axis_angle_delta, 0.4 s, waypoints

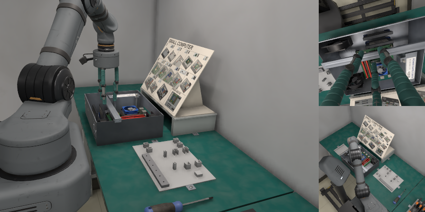R 307 518 125, 0 2 -100, -49 87 1, 48. Base. Camera 103 -518 491, 37 86 -35, 93 -37 5

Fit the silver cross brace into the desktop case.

position: -1.4 -0.8 6.0; rotation: -0.76 0.66 -0.01 0.5; gripper: 7.0
